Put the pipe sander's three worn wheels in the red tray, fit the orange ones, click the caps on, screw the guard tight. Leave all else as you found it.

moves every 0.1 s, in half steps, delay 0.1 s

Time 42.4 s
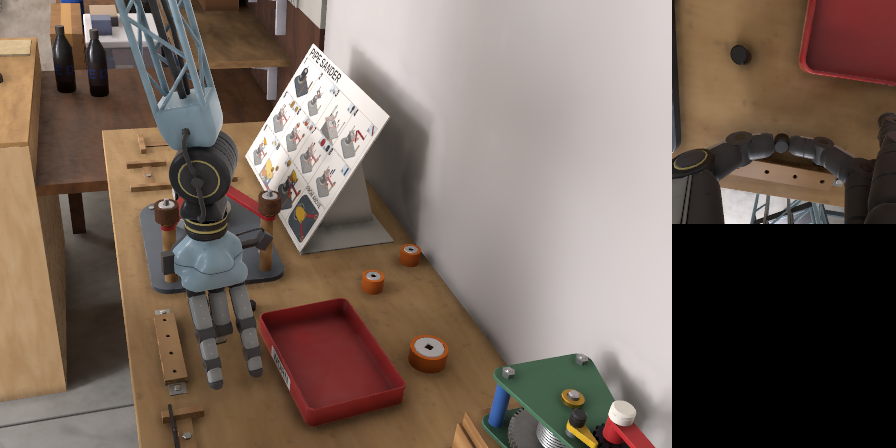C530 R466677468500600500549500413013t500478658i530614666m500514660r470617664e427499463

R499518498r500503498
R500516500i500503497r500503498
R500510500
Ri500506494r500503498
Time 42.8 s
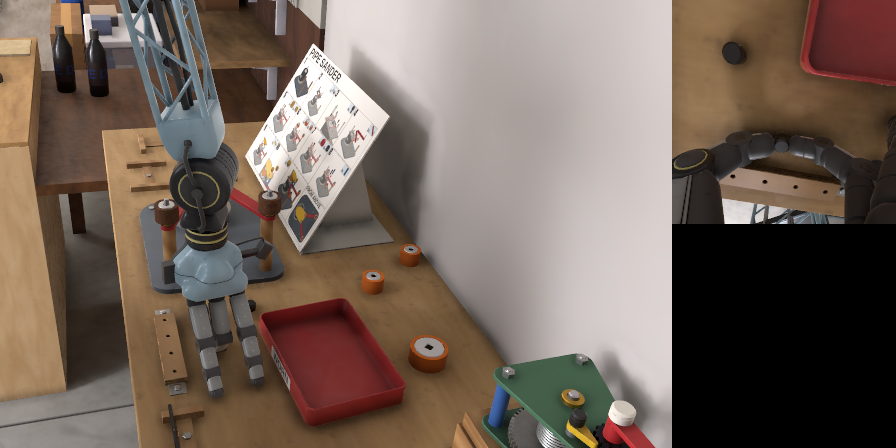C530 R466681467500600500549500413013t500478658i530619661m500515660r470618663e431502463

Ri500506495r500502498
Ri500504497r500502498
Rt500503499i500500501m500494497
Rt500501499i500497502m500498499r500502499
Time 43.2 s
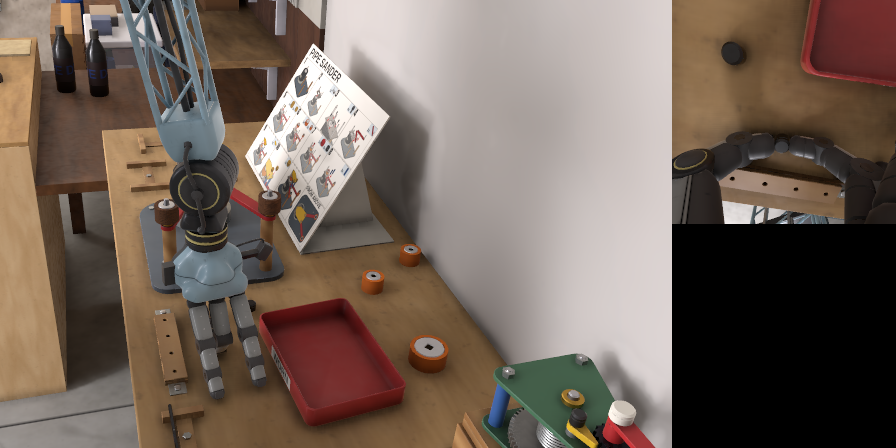C530 R466681468500600500549500413013t500479658i530626656m500514660r470620661e431502463

R500500500t500499500i500500499m500501500r500501499
hold
Rt500499500i500503497m500501500
Rt500499500m500501500
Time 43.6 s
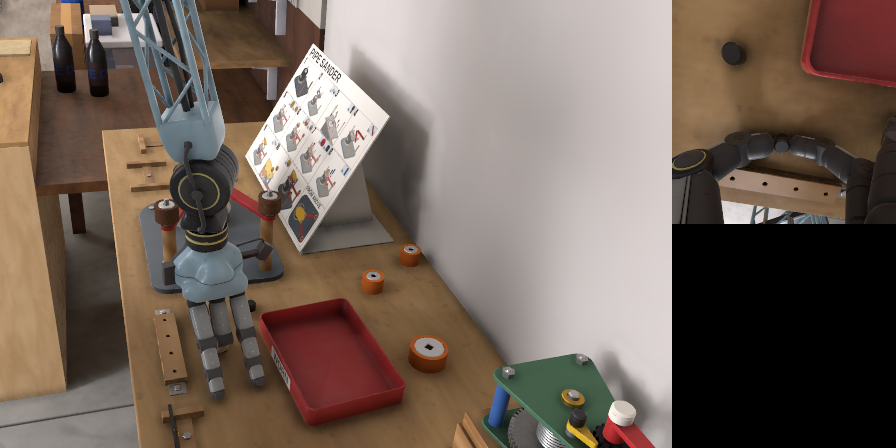C530 R466681468500600500549500413015t500477658i530621661m500516660r470621660e431502463

Rt500497500m500503500
Rt500492501i500503497m500509500r500501499
R499498498t500488501i500504497m500514500r500503498
R499488498t500487500i500504496m500514500
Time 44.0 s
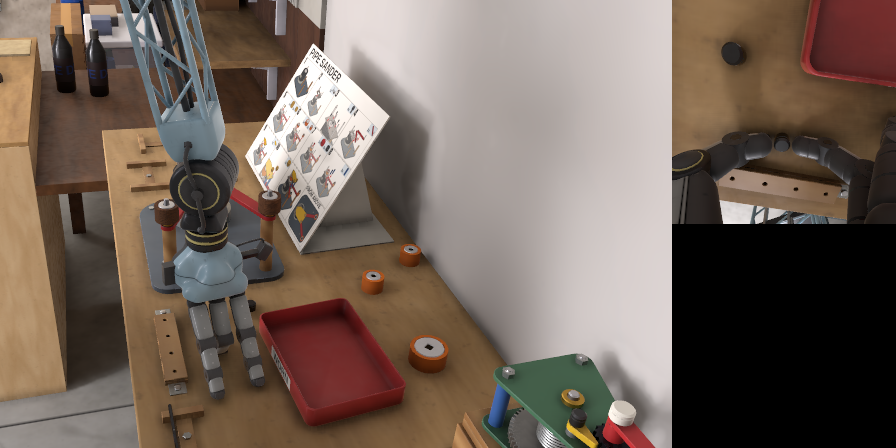C530 R466681468500600500549500413024t500473658i530620661m500521660r470621660e431502463

R500476500t500487503i500506494m500511500r500502498
R500470500t500494502i500505495r500501499
R500472500t500499500r500503497
R500482500t500502498
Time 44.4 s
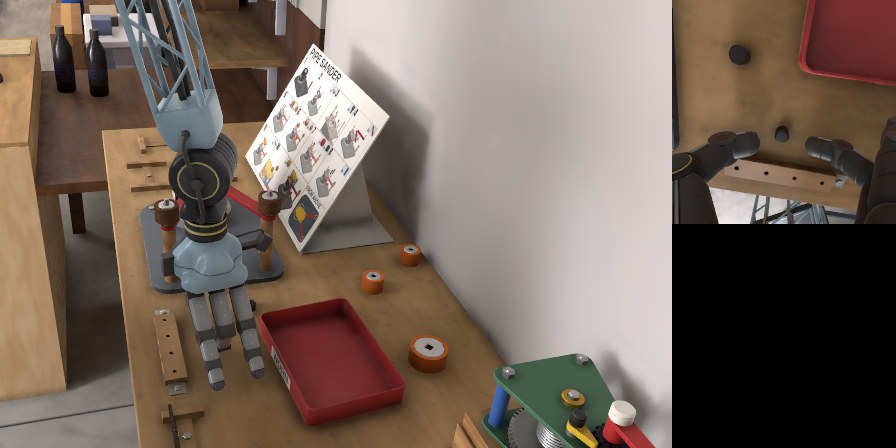C530 R466676467500600501549500413049t500461660i530620661m500534660r470622660e427499462

Ri500505496
hold
Ri500505496
Ri500502498
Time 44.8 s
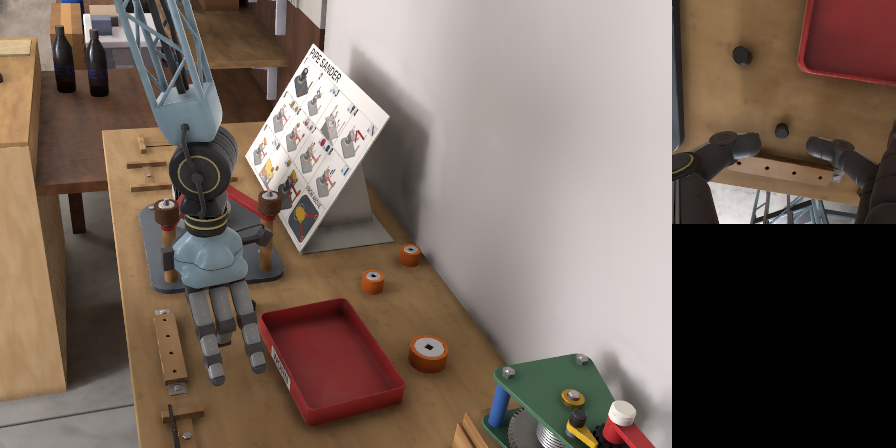C530 R466675467500600500549500413048t500463658i530624658m500534660r470622659e425497462

Rt500494507m500507506
Rt500478517m500524516r500504496
Rt500460520i500502498m500543518
Rt500452512m500547511
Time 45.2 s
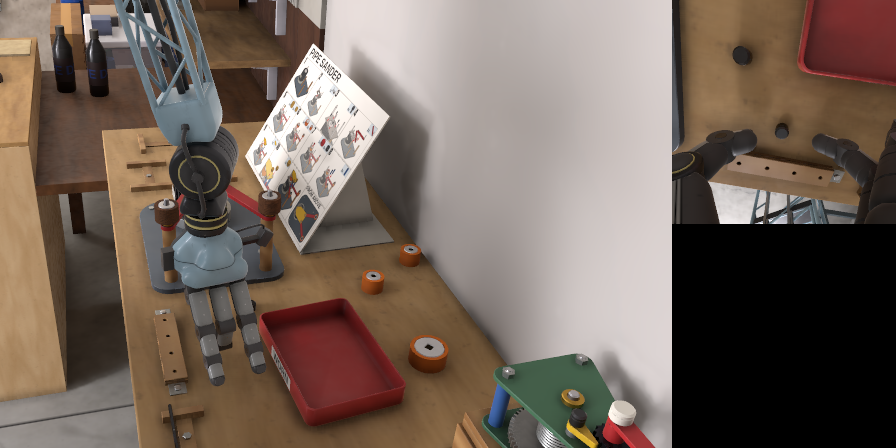C530 R466675467500600500549500413075t500452669i530623659m500549672r470622659e425498462

Rt500468505
Rt500479498m500515499
hold
Rt500496498
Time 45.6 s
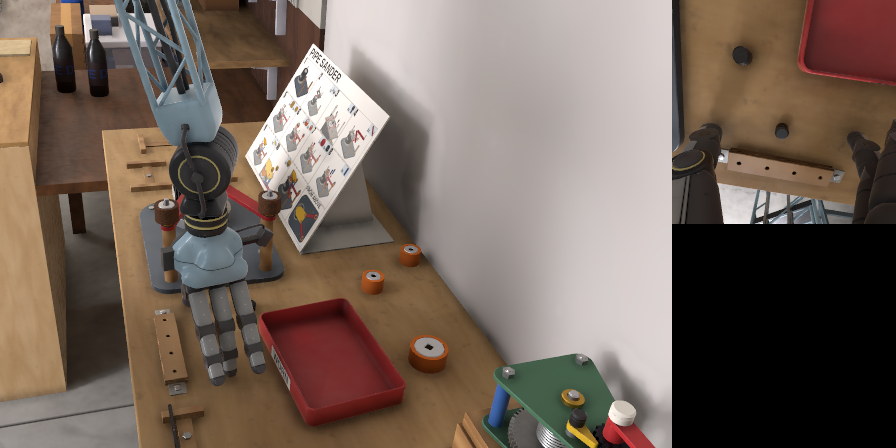C530 R466675467500600500549500413152t500410677i530623659m500590678r470622659e425498462

R500498500t500500499i500502498m500498500r500503498
R498482501500498500500t500504499m500495500
R498462501500494500500t500507499m500492500e468476485
R498436504500490500500t500510500m500490500
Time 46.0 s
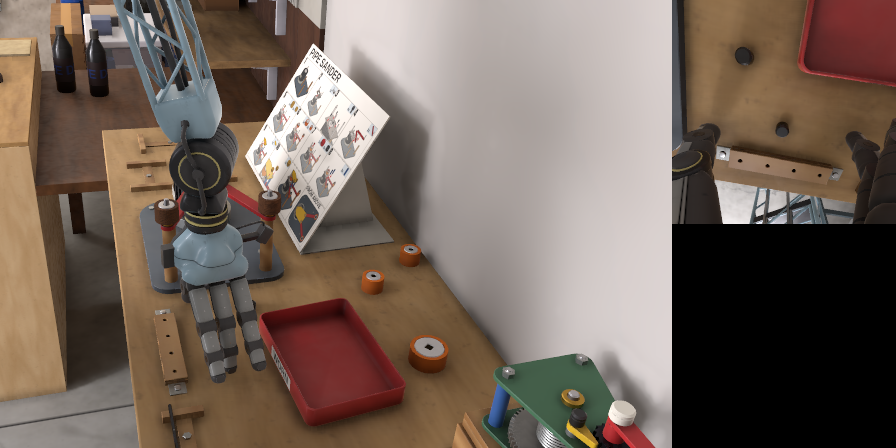C530 R466672468500600501550500413152t500411676i530622659m500587678r470624658e424497462

R497416507500486500500t500511500m500490500
R491402516500482500500t500510500m500489500
R486396522498478501500t500507499m500489499
R479396530498474501500t500506499m500490499
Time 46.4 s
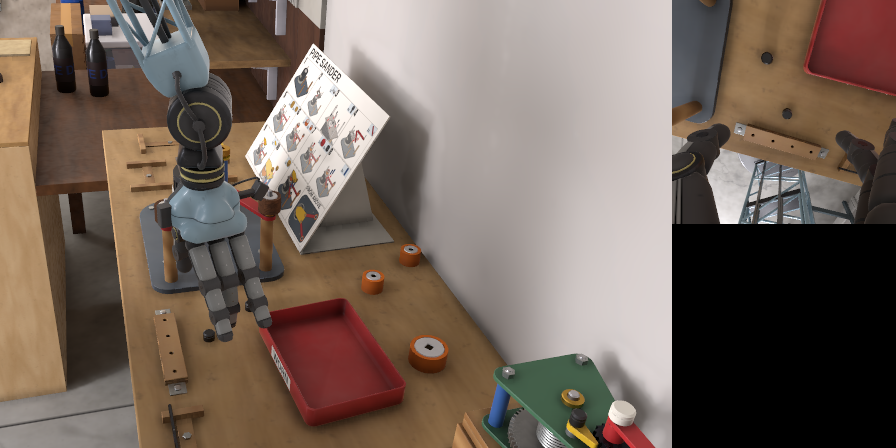C530 R464655470501600501559500419127t500423676i530622660m500573679r470625657e409487456

R473400542498474501500t500506500m500490500
R466410554498474501500t500507500m500490500
R459420565499474503500t500508500m500489500
R453438577499474503500t500509500m500488500
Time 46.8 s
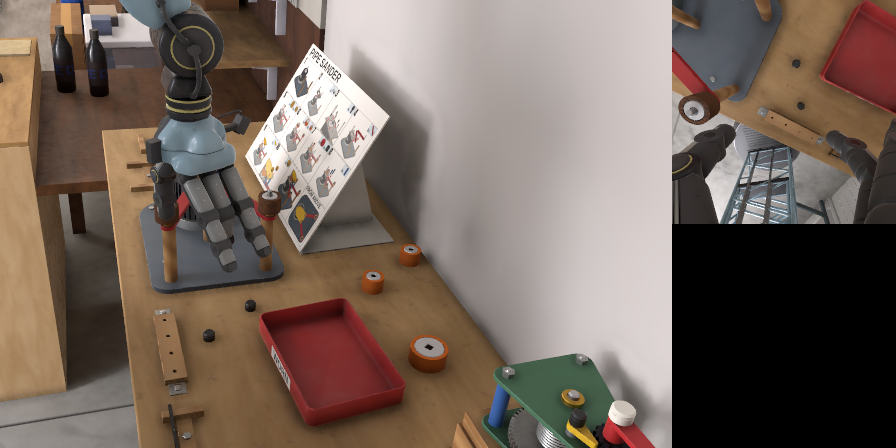C530 R458635479501600500573500431108t500430676i530622660m500561678r470625657e391479447

R447458583501476502500t500509500m500488500
R446486584500478500500t500509500m500488500
R452512575500482500500t500509500m500488500
R468530553499488503500t500509500m500495500
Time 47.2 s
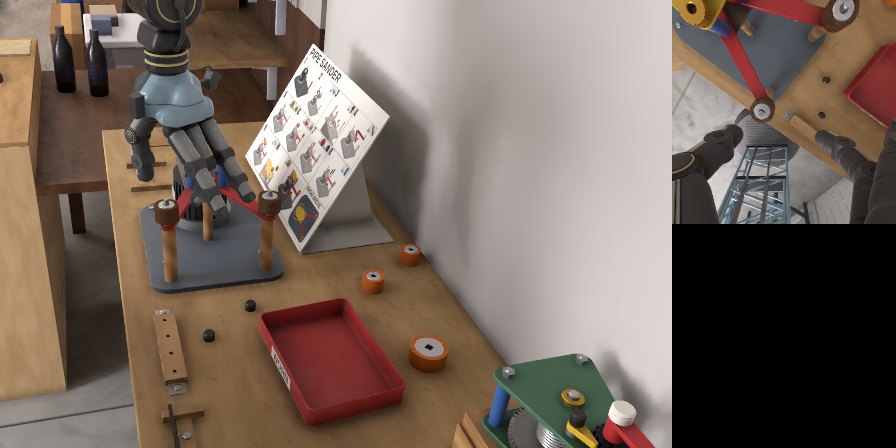C530 R447628495501600500583499444085t500439676i530622660m500547678r470625657e383477444

R483534528501492502500t500509500m500495500
R495522511t500509500m500496500
R497508502t500510500
Rt500511500m500498500
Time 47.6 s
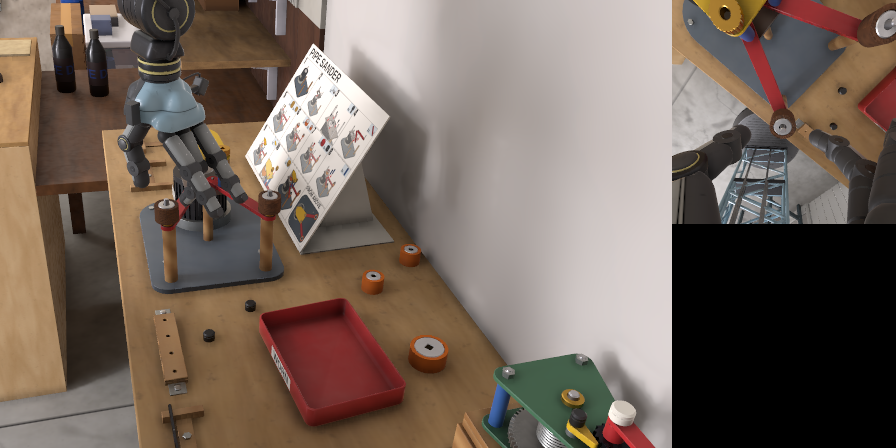C530 R444633501500600500586500449068t500449676i530622660m500540678r470625657e385478450

Rt500501500m500496500r500499501
Rt500504499i500500499m500490498r500496504
R500502500t500502500i500503497m500498500r500501500
R500510500t500505500m500498501r500501499
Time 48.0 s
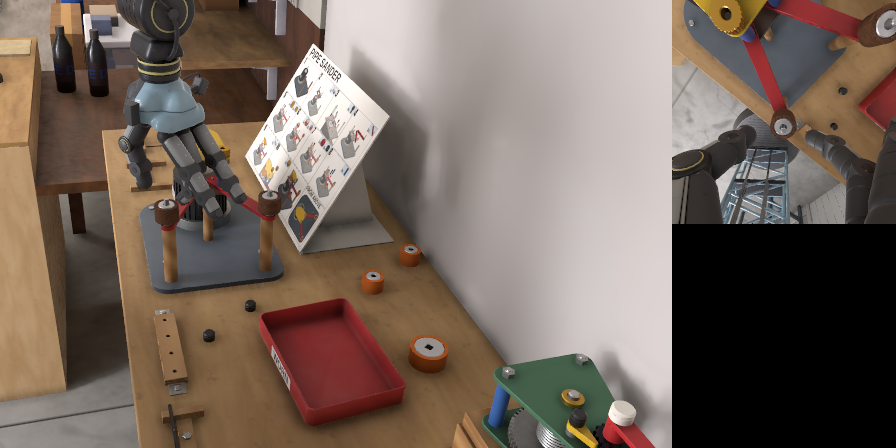C530 R444633501500600500586500448056t500455676i530620661m500534677r470623658e385478450

R500522500t500505500m500497501
R499528498t500505500
R499530498t500505500m500494500
R500528500t500505500m500495500
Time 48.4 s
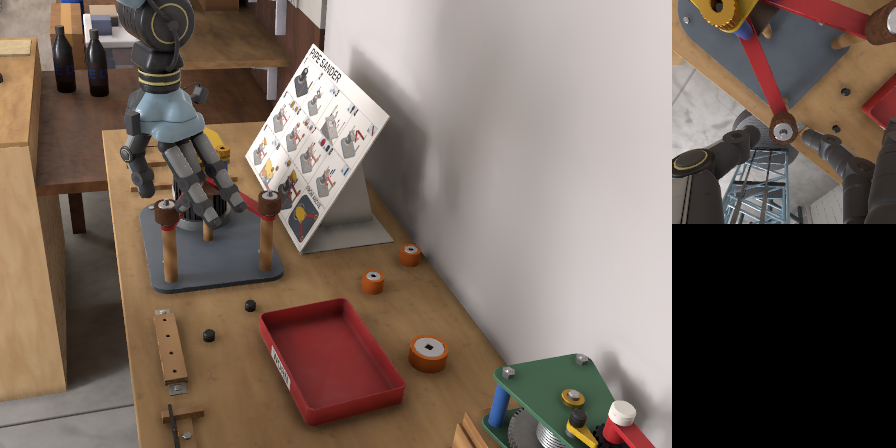C530 R444638501500600500586500448048t500460676i530621660m500531678r470622660e387479453

R500526500t500505500m500495500
R500518500t500505500m500495500
Rt500505500m500499500
Rt500505500
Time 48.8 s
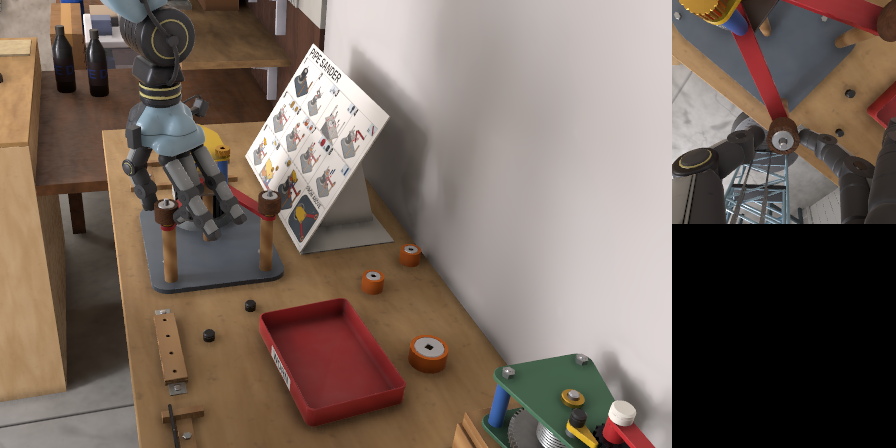C530 R444642501500600500586500448039t500465676i530621660m500527678r470622660e389481457

Rt500505500
Rt500505500
R500498500t500501500m500497499
R500488500t500507498i500501499m500485496r500501499
R500474500t500514495i500498502m500474491r500497502
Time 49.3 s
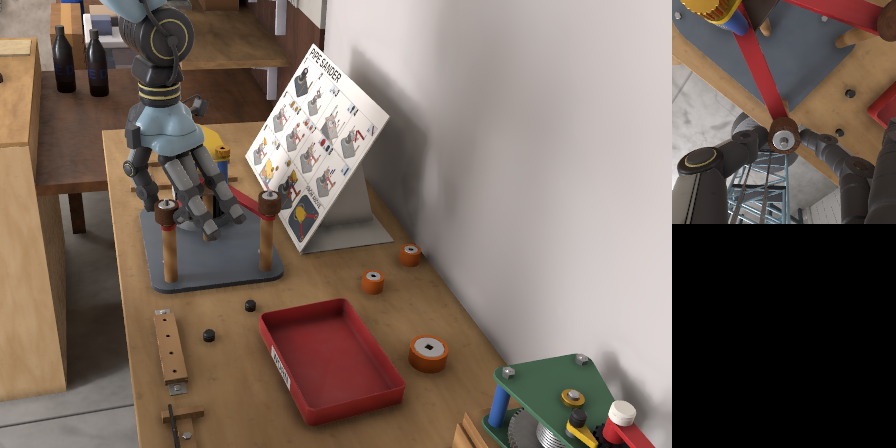C530 R444642501500600500586500448035t500469676i530621660m500528679r470622660e389481457

R500456500t500519493i500494505m500469488r500493505
R503444498i500492506m500471488r500492506
R520446487t500519493i500492506m500470487r500495504
R542460470498498501500i500493505r500498501
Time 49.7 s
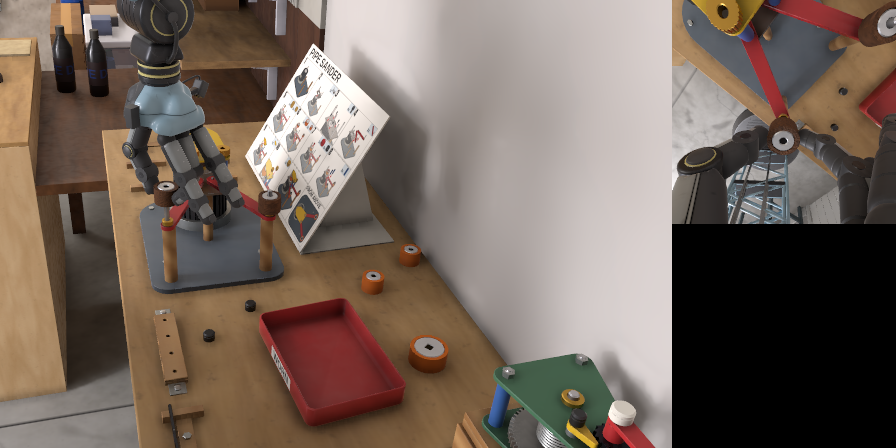C530 R444633500501600501586500448032t500471675i530614666m500525678r470610669e385478451

R572484450i500494504
R595506437500498500500
R602524430500498500500i500496502r500502498
R604530429500496500500i500496502
